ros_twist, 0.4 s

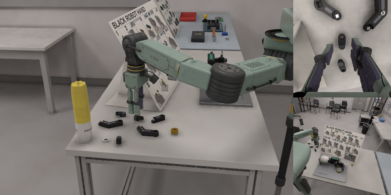R 732 86 57, 0 0 -100, 31 95 0, 38. Base. Camera 512 1155 609, 15 -89 -43, -99 -16 -2

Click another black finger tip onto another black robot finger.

twist: {linear: {x: 0.000, y: 0.001, z: -0.062}, angular: {x: 0.00, y: 0.00, z: 0.00}}
gripper: {position: 0.038}
cmd_vel: {linear: {x: 0.000, y: 0.000}, angular: {z: 0.000}}
